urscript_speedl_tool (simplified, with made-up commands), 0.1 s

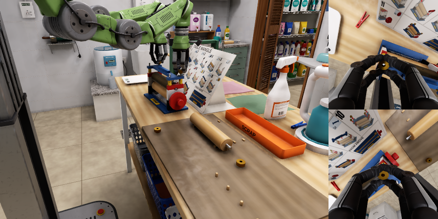R 72 242 993, 0 100 0, -33 0 -95, 0, tips 19 -3 145, 18 3 145, -18 2 145, -18 -4 145. L -34 248 1220, 0 100 -1, 68 0 -74, 0, tips 19 7 147, 18 -7 146, -18 -6 146, -18 7 146. Base. Camera 443, -1 40 91, 100 1 0

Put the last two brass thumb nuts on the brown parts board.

right: speedl(in_tool([0.000, 0.000, 0.000, 0.00, 0.00, 0.00]), a=5)
right: rq_move(255)
right: set_thumb([0.000, 0.000, 0.000])
right: set_index([0.000, 0.000, 0.000])
right: set_middle([0.000, 0.000, 0.000])
right: set_ring([0.000, 0.000, 0.000])
left: speedl(in_tool([0.000, 0.000, 0.000, -0.01, 0.00, -1.87]), a=5)
left: rq_move(254)
left: set_thumb([0.001, -0.010, -0.006])
left: set_index([0.000, 0.015, -0.008])
left: set_middle([0.000, 0.000, 0.000])
left: set_ring([0.000, -0.011, -0.007])
set_base([0.000, 0.000, 0.00])
